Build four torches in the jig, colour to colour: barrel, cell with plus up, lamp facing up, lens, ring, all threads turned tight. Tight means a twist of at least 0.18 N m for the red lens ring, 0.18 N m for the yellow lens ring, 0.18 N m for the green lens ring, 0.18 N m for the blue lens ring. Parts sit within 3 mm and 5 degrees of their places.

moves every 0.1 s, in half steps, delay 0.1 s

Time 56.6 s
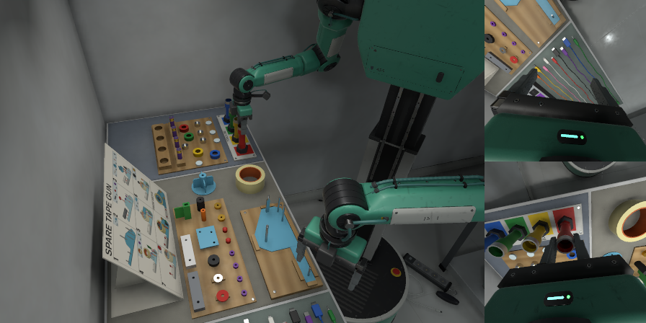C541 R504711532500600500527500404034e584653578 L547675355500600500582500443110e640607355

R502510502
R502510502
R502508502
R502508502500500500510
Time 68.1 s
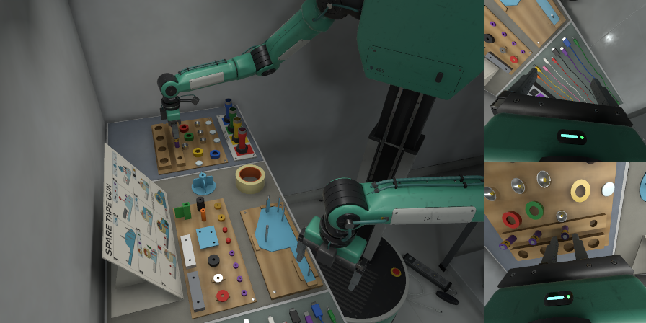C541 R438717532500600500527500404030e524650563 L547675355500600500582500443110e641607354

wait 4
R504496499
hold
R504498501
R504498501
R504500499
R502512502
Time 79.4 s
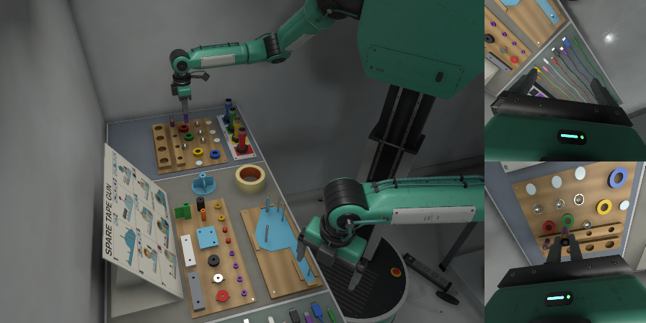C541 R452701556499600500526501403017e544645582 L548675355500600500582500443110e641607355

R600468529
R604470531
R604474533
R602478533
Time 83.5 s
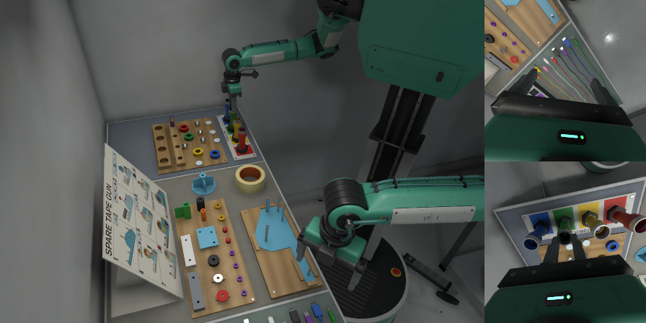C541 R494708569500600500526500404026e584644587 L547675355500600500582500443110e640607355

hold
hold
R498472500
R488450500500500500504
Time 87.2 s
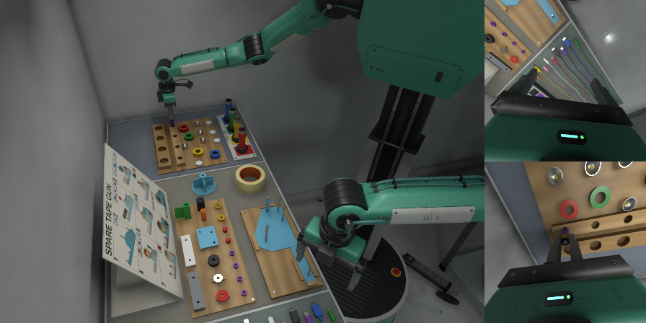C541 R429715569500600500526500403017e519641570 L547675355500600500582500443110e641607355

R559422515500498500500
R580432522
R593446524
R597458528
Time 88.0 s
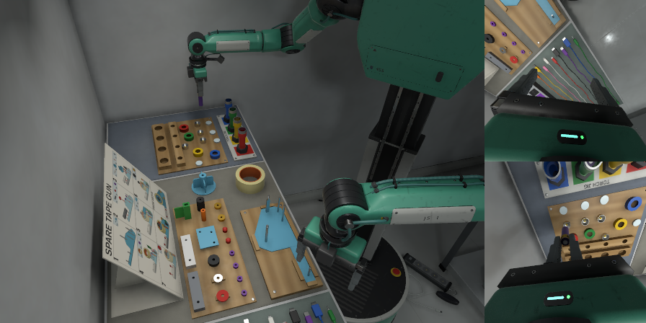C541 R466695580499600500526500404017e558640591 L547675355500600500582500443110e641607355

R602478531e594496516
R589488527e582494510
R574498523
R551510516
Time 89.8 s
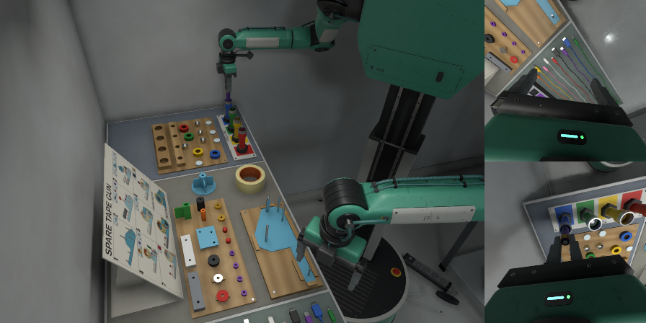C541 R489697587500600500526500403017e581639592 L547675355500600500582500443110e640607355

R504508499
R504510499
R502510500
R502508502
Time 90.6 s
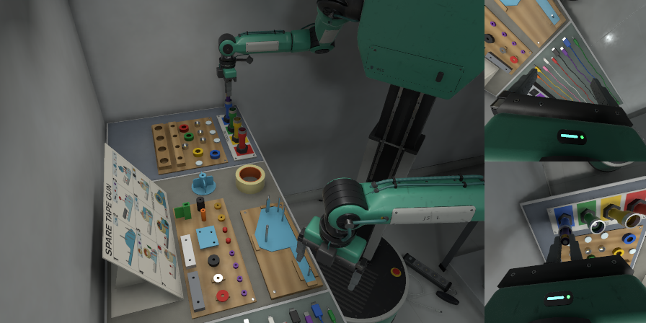C541 R489702587500600500526500403017e581641591 L547675355500600500582500443110e640607355

R502510502
R502508502
R504508501
R504510499
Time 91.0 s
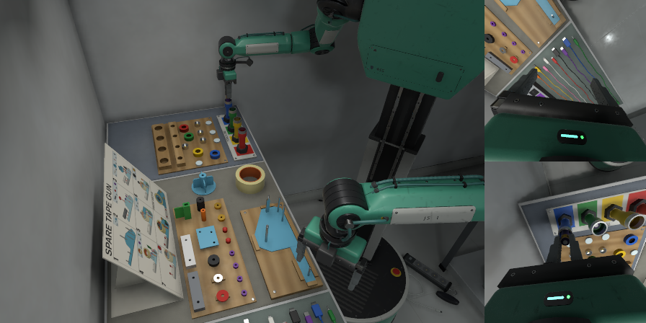C541 R489704587500600500526500404017e581641590 L547675355500600500582500443110e640607355

R502510500
R502508500
R502508502
R502508502
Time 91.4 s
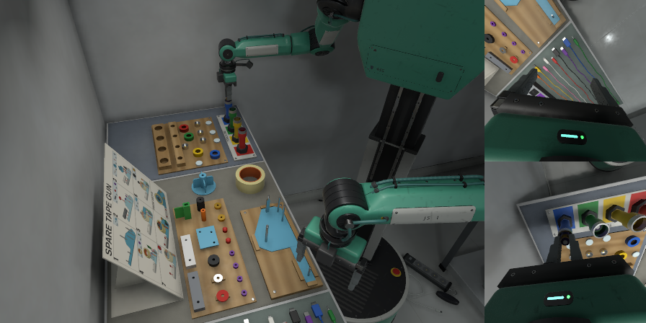C541 R489707587500600500526500404017e581642590 L547675355500600500582500443110e640607355

R502506500500500500510
R504502499500500500509
hold
hold
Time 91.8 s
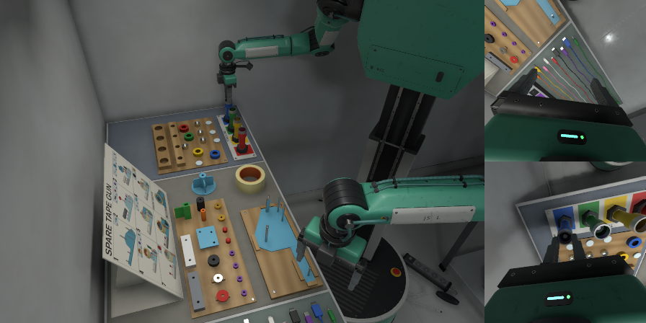C541 R489708587500600500526500404026e581642589 L547675355500600500582500443110e640607355

R502498502
hold
hold
hold
R498472498
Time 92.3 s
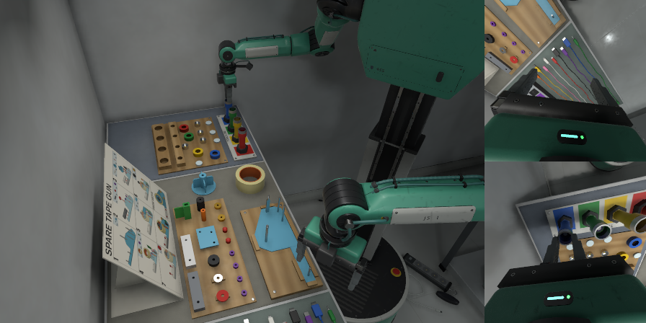C541 R489708587500600500526500404026e581642589 L547675355500600500582500443110e640607355

R489454496500500500511
R459476486
R432514476
R421544472
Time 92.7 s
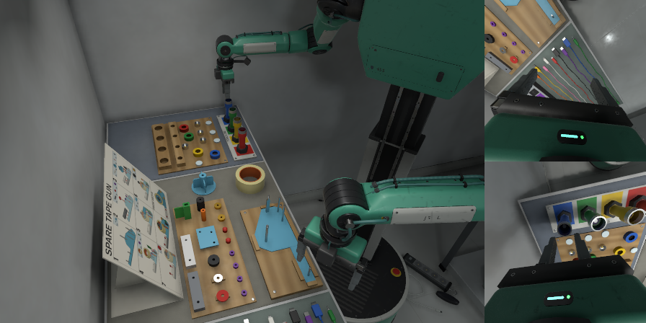C541 R483703585500600500526500404037e572643590 L548675355500600500582500443110e640607355

R423560473
R425564475
R430562478502500502500
R442556480
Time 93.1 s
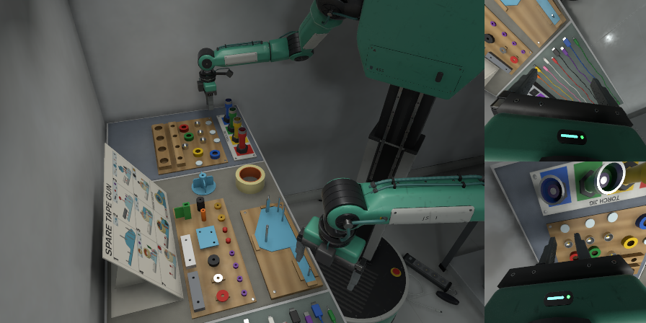C541 R465717579501600500526500404037e553647583 L547675355500600500582500443110e641607355

R455546485
R468534489
R481524495
R494514499
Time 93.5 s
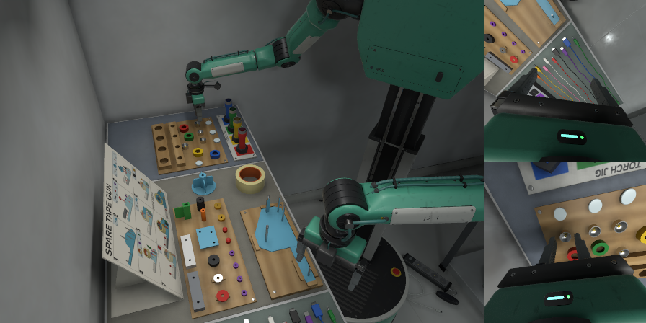C541 R455728576501600500527500404037e544649577 L547675355500600500582500443110e641607355

R500506500
hold
R502498500
hold
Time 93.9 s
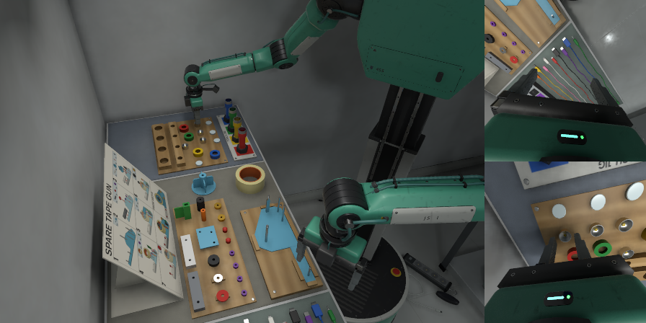C541 R455729575500600500527500404037e544650577 L547675355500600500582500443110e641607355

hold
R504510501
R504520501
R502518502
R502510502
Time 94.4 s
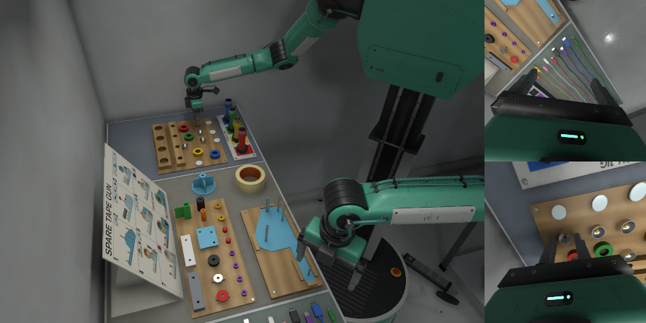C541 R455733575500600500527500404037e543650575 L547675355500600500582500443110e641607355

R502504500
hold
hold
R502498502500500500485
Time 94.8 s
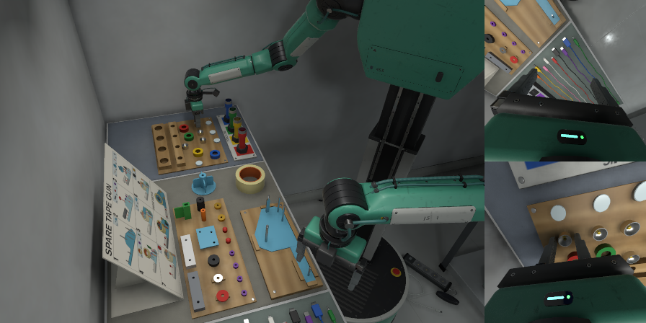C541 R455734575500600500527500404037e543651575 L547675355500600500582500443110e641607355

hold
hold
hold
R504494499500500502493
R506470501500500502504
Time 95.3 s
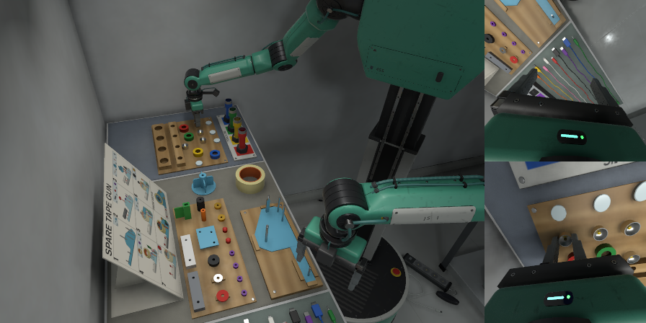C541 R455734576500600500527500404026e543651575 L547675355500600500582500443110e641607355

R512444502
R528422508
R547414513
R566418518498500498500
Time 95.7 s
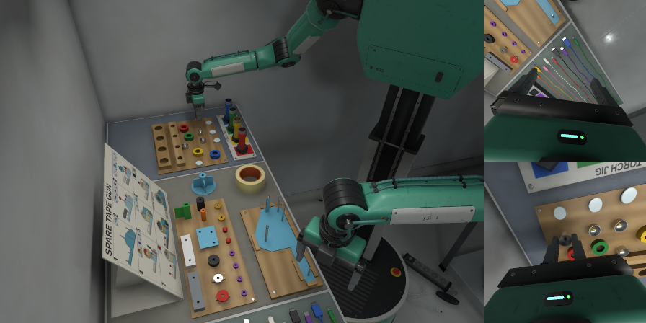C541 R458721577499600501527501404026e551647582 L547675355500600500582500443110e641607355

R579430524
R587440529e581486528
R589450529
R583466526
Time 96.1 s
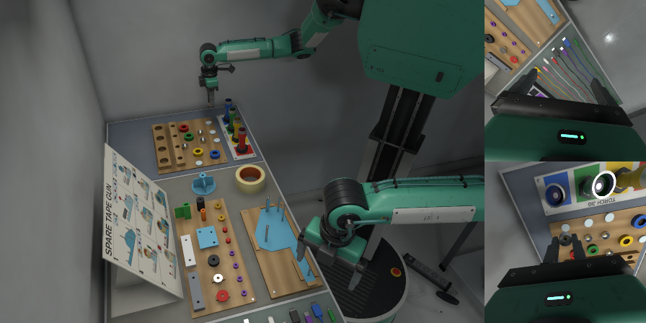C541 R475706582499600500526500404026e570643589 L547675355500600500582500443110e641607355

R572482523
R549500517
R528512510
R513514504
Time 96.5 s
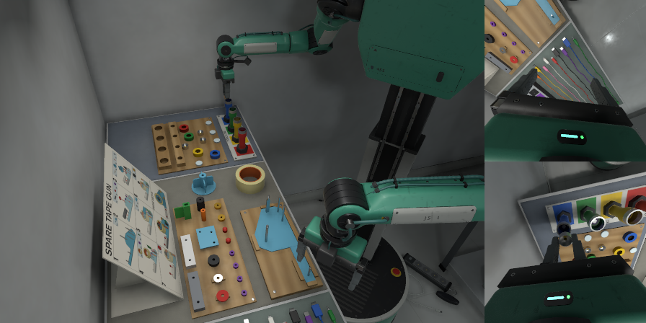C541 R489703586500600500526500403026e581641590 L548675355500600500582500443110e640607355

R504508501
hold
R504500501
hold
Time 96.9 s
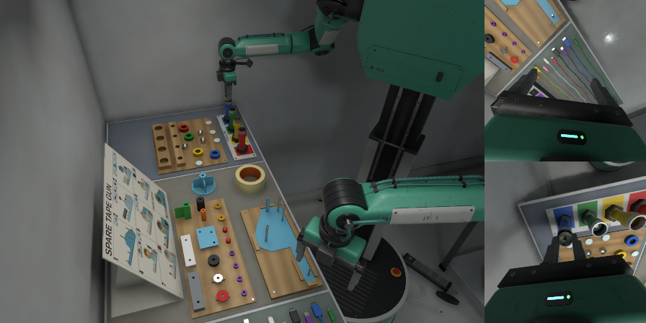C541 R489705587500600500526500404026e581642590 L547675355500600500582500443110e640607355

hold
hold
hold
R502500502
R502504502
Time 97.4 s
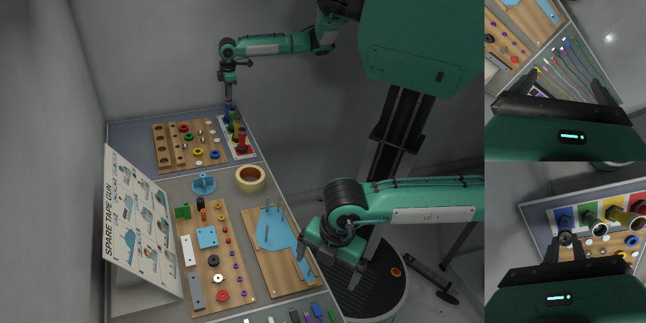C541 R489705587500600500526500404026e581642590 L547675355500600500582500443110e640607355

R502508500
R504510499
R504508501
R502506502500500500510
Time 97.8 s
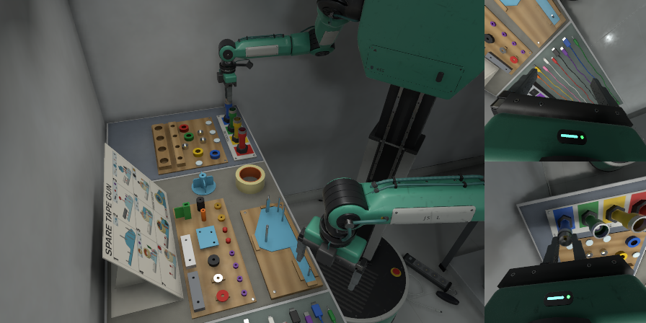C541 R489707587500600500526500404026e581642589 L547675355500600500582500443110e640607355

R502502500500500500509
hold
hold
hold
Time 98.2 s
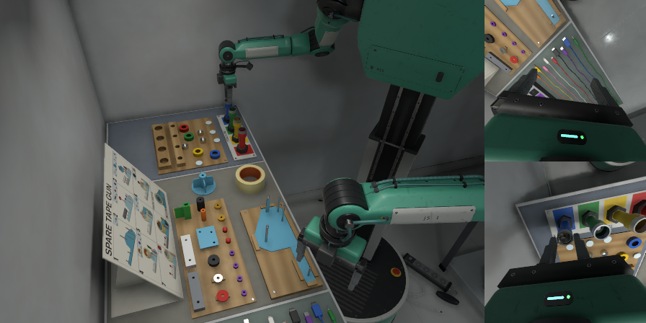C541 R489708587500600500526500404035e581643589 L547675355500600500582500443110e640607355

hold
R502474500
R495454493500500500503
R471460472
R450482451
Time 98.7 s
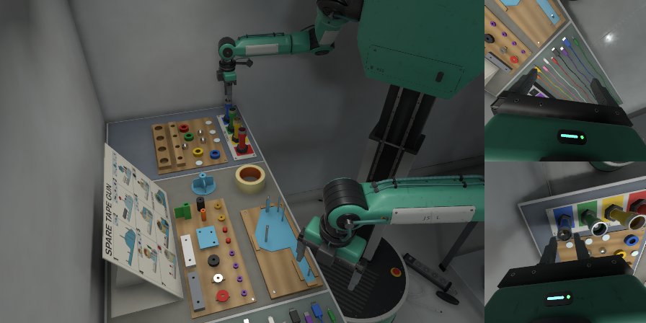C541 R488702585500600500526500403038e578642590 L548675355500600500582500443110e640607355

R441512442
R441538442
R443550446
R445556448
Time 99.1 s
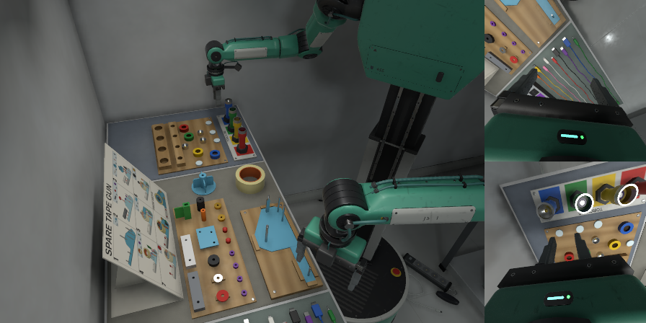C541 R474707573500600500526500404038e563647585 L547675355500600500582500443110e640607355

R450560451
R455560454500500502500
R462554463
R474548476
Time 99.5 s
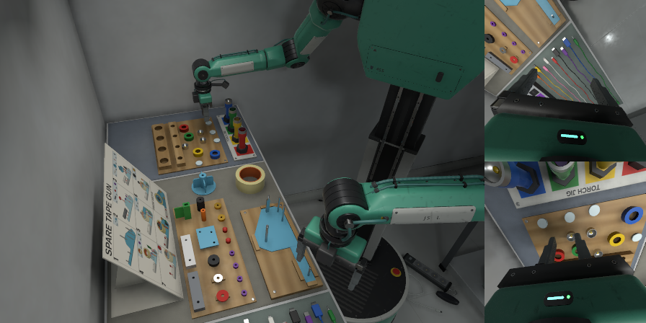C541 R463721562500600500527500404038e551652577 L547675355500600500582500443110e641607355

R486536486
R495522495
R500512498
R502506500
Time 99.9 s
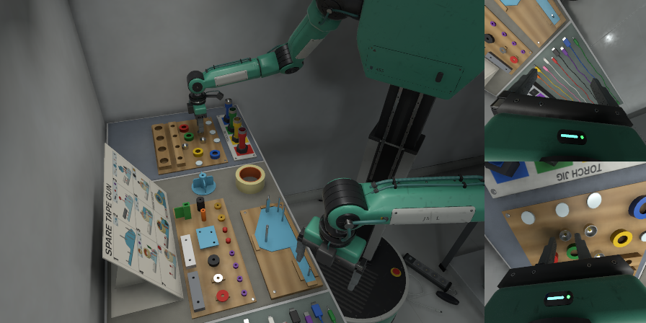C541 R459729559500600500527500404038e548654574 L547675355500600500582500443110e641607355

hold
hold
hold
R504508499
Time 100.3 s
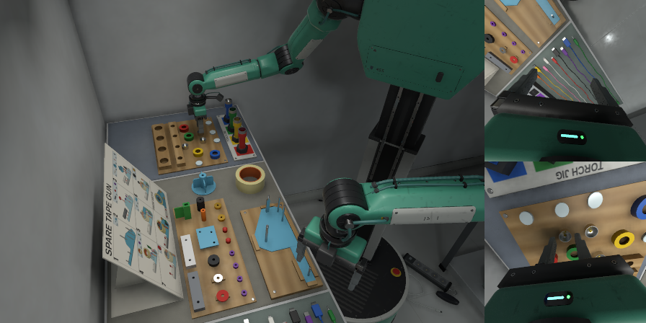C541 R459729559500600500527500404038e548654573 L547675355500600500582500443110e641607355

R504520499
R502520502
R500512502
hold
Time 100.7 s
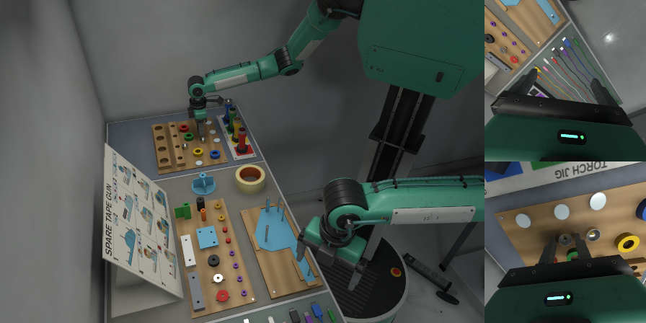C541 R459734559500600500527500404038e548655572 L547675355500600500582500443110e641607355

hold
R504496499500500500484
hold
R502498500
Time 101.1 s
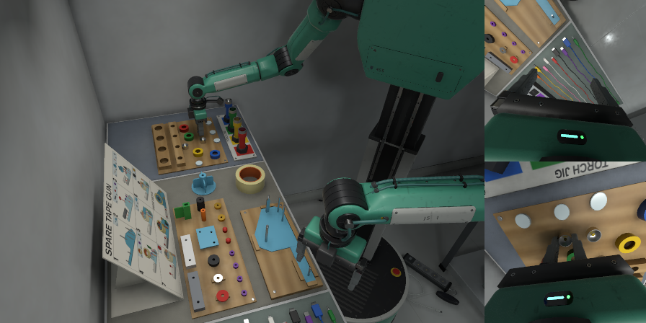C541 R460734559500600500527500404026e548655572 L547675355500600500582500443110e641607355

hold
R502494500500500500493
R506472501500500500504
R512444502
R529424508
